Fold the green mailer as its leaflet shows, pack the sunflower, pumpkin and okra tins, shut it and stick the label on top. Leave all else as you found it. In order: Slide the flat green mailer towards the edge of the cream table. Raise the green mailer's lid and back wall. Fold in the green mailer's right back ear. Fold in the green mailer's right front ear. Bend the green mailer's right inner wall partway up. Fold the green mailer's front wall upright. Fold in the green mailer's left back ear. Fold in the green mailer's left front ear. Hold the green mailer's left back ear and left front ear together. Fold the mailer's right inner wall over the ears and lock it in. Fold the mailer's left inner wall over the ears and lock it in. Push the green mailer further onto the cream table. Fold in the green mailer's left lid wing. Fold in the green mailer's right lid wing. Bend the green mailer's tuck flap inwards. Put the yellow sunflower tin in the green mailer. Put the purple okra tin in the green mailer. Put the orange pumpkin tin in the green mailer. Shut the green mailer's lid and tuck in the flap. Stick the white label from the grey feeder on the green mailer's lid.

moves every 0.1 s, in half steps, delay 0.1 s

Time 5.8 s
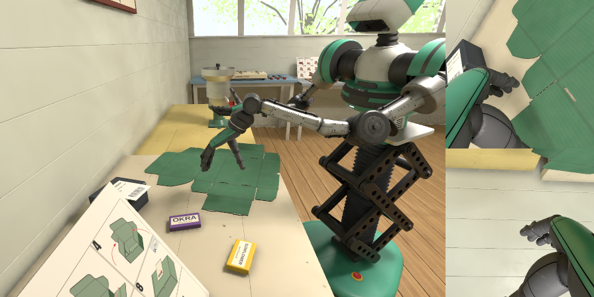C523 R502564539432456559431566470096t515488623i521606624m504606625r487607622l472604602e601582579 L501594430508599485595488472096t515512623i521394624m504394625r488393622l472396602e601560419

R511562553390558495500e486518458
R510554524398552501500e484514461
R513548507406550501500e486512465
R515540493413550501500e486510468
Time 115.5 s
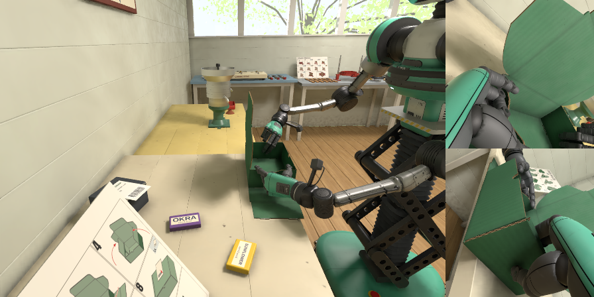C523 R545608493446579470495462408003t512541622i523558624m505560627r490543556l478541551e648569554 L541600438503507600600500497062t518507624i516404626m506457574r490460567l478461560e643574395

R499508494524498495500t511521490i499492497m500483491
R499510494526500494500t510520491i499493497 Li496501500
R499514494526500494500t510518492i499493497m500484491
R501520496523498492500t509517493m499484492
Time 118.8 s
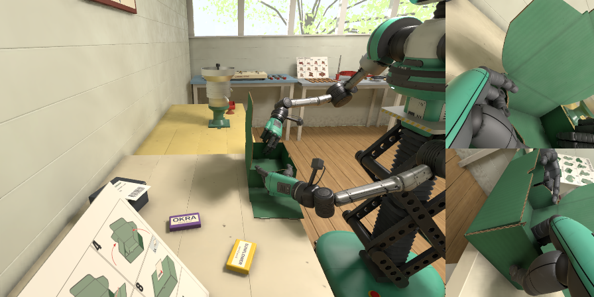C523 R545608493450586492495488401005t515541623i523560625m506561627r490541550l478541551e641564556 L542599438504507600600500496062t517506624i515401625m506457574r490460567l478461560e643574395

Li498502500
Li498502500
hold
R501540496 Li498502500
R501542496 Li497502500
R501544496 Li497502500
R501546496 Li497503500
hold
R501548496
Lt488500498i498503501
Li498504501
Lt488500499
Lt488501499
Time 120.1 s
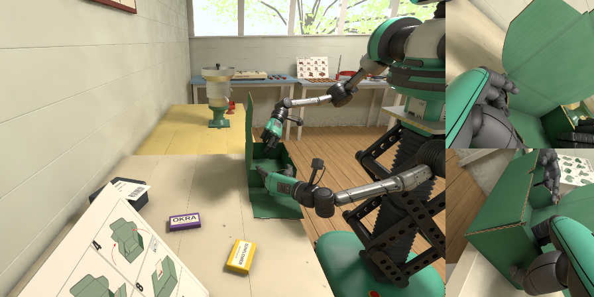C523 R545608493450586491495487401005t515541623i523560625m506561627r490541550l478541551e641564556 L542599438503507600600499497059t517505624i515404626m506457574r490460567l478461560e643574395

hold
hold
Li498502500
hold
hold
Li498501500
hold
Lt487500498
Li498501500
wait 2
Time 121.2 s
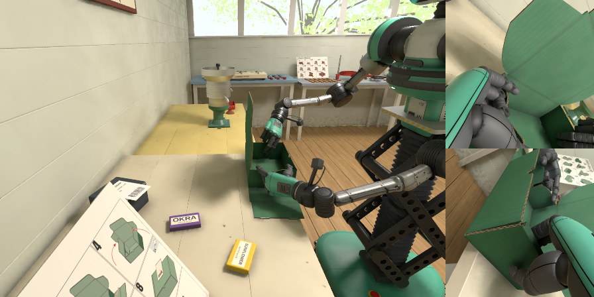C523 R545608493450586491495487401005t515541623i523560625m506561627r490541550l478541551e641564556 L542599438504507600600499496059t516505624i515404626m506457574r490460567l478461560e643574395

Li498501500
hold
hold
Li498500500
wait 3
Li499500500
hold
Li499500499
Li498500499
Li498499499
Lt488501499
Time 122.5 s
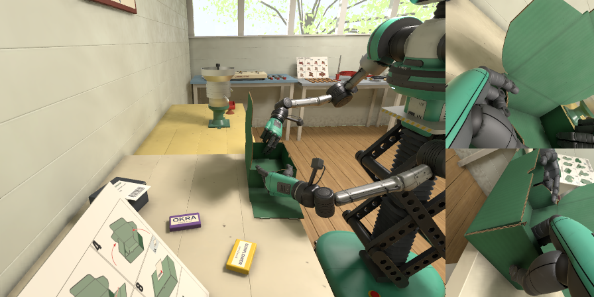C523 R545608493450586491495487401005t515541623i523560625m506561627r490541550l478541551e641564556 L542599438504507600600499496059t516505624i516403626m506457574r490460567l478461560e643574395

hold
Li498499500
Li498500500
Li498501500
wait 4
Lt487500498
Li498501500
hold
Lt487500499
hold
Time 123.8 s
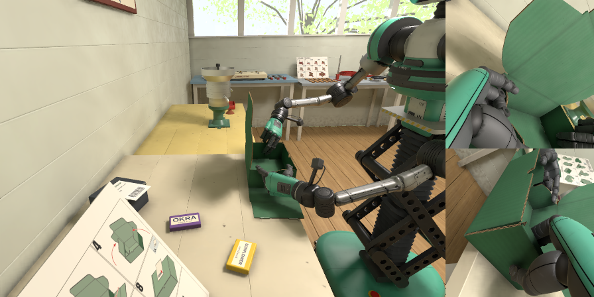C523 R544608493450586491495487401005t515541623i523560625m506561627r490541550l478541551e641564556 L542599438504507600600499497059t517505624i515404626m506457574r490460567l478461560e643574395

hold
Lt487501498
hold
hold
Lt487501498
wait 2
Lt486500498
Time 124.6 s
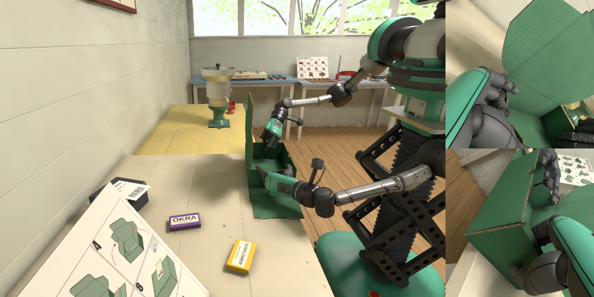C523 R544608493450586491495487401005t515541623i523560625m506561627r490541550l478541551e641564556 L542599438504507600600499497059t516505624i515404626m506457574r490460567l478461560e643574395

Lt486501498
hold
hold
hold
hold
hold
hold
hold
hold
Li499501500
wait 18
Li498501500
hold
hold
hold
hold
hold
hold
hold
hold
hold
Li499501500
hold
hold
hold
hold
hold
hold
hold
Lt486501498
hold
hold
hold
hold
hold
hold
hold
hold
hold
hold
hold
Li498500500
hold
hold
hold
hold
hold
hold
hold
Li499500500
R502548497t501507497m499489495
R504550498t501505498i500496499m499490496
R504550501t501504498i500497499
Rt501504499m500491496 Li498500500
R504552501t501503499i499497499 Li498499499
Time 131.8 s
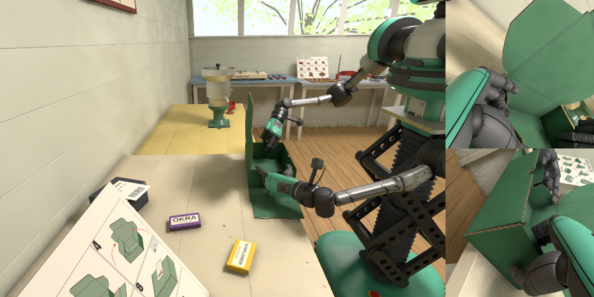C523 R545608493450586491495487401006t515541623i524561625m506561627r490541551l478541551e641564556 L542599438504507600600499497060t516505624i516403626m506457574r490460567l478461560e643574395

R504554501
Rt501502500i499498500 Li498499499
Rm499491497
Rr499501506
Ri500497499 Li498499500
Rl501500501 Li498500500
hold
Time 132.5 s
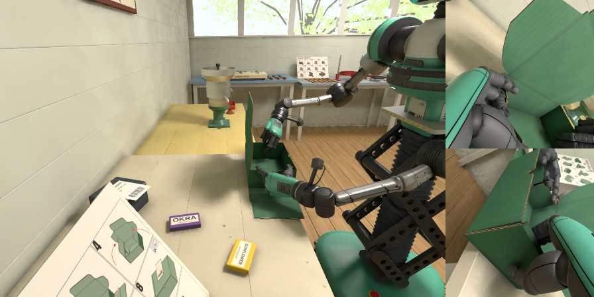C523 R545608494449586491495487401006t515541623i523562625m507562627r490541551l478541551e642564556 L542599438504507600600499497060t516505624i515403626m506457574r490460567l478461560e643574395

hold
hold
hold
hold
hold
hold
Rt500501499 Lt485501498
hold
Lt486500498
hold
hold
Li499500500
Lt486500498
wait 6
Li498499499
hold
hold
Li498499500
Li498500500
hold
hold
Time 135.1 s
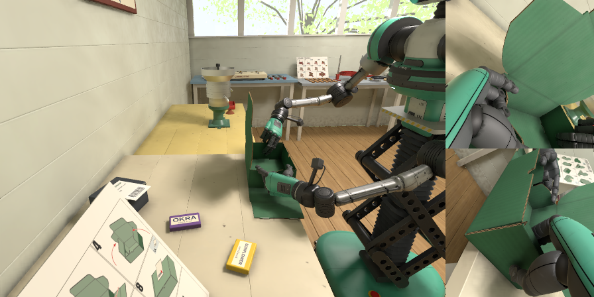C523 R545608494449586491495487401006t515540623i524562625m507562627r490541551l478541552e642564556 L542599438504507600600499497059t516504624i516403626m506457574r490460567l478461560e643574395

hold
hold
Li499500500
hold
hold
Li499501500
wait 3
Li498500500
Rt501505499i499495499m499489496r499502506l501500501
Rt502516494i499490497m498484493r499501507 Lt487501499
R504556501t504526487i498484494m498478489r499502506
Rt504526486 Lt487501498
Rr499503504l500500499 Li498500500
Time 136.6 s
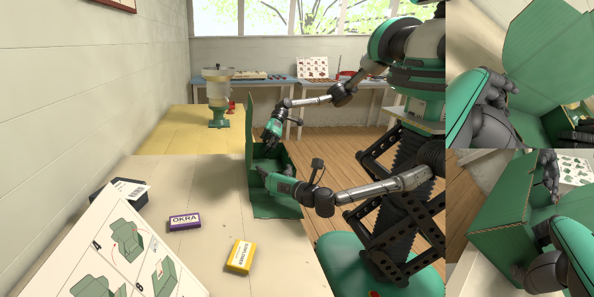C523 R545608494449586491495487401004t515543622i524561625m501562627r491540552l478541552e642564556 L542599438504507600600499497060t516505624i515403626m506457574r490460567l478461560e643574395

R503556502
hold
Li498500499
Li498499499
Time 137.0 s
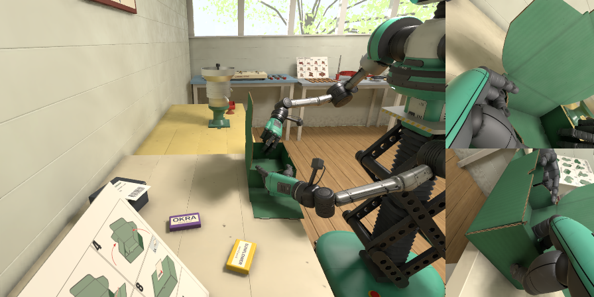C523 R545608494450586491496487401003t515543622i524561625m500562627r491541551l478541552e642564556 L542599438504507600600499497059t516504624i515402626m506457574r490460567l478461560e643574395

hold
R505558504
hold
Li499499500
R504558505
R504560505 Lt487502498
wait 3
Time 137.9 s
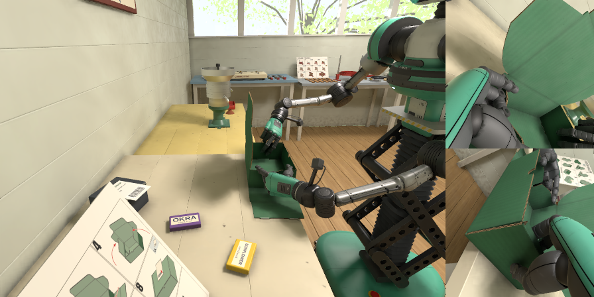C523 R545608494449586491496487401003t515543622i524561625m500562627r491541551l478541551e642564556 L542599438504507600600499497059t516504624i516402626m506457574r490460567l478461560e643574395

hold
hold
Li498499499
hold
hold
hold
hold
Li498499500
Li498500500
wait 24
Li499500500
hold
Lt486501498
hold
hold
hold
hold
hold
hold
hold
Li498499499
hold
hold
hold
Li498499500
Li498500500
hold
hold
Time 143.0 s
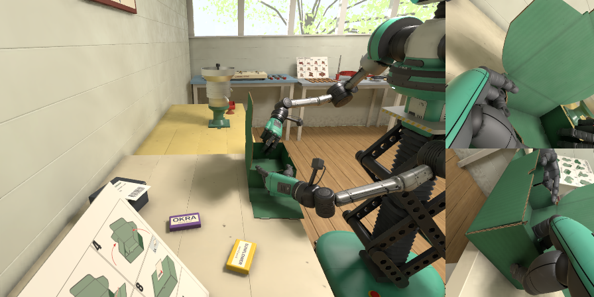C523 R545608494449586491496487401003t515543622i524561625m500562627r491541551l478541551e642564556 L542599438504507600600499497059t516504624i515403626m506457574r490460567l478461560e643574395

hold
Li498501500
hold
Li499501500
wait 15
Li498501500
hold
hold
hold
hold
hold
hold
hold
Li499501500
hold
hold
Lt487502498
hold
hold
hold
hold
hold
hold
R504550505509502491500t504522489i497486495m505479490
R503542502508502496500t502515493i498490496m506483492l500501499 Lt486501498
R502534501506500499500t502510496i498493498m506486494
R502524501504500501500t501506497i499494498m503487494r499502504 Li498500500
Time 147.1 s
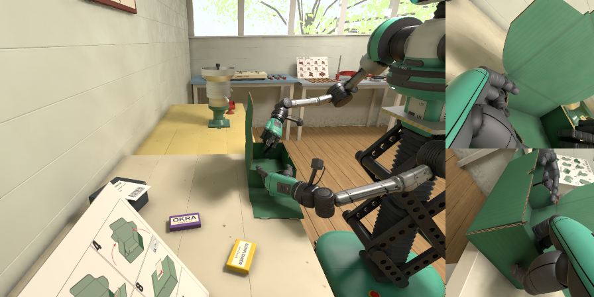C523 R545608494449585491495486401004t515543622i524561625m502562627r491541552l478542551e642564557 L542599438504507600600499497059t516505624i516405626m506457574r490460567l478461560e643574395

R503516500503500500500t501503499i499495499m500488495 L497520500499500502500
R502508497503500500500t500501500i499496499m499489496 L497520500499500504500
R501506498503500500500t500501500i499497499m500490496 L497518500499500504500i498498499
Rt500501499i500499499m500492496l501499501 L497518500499500504500
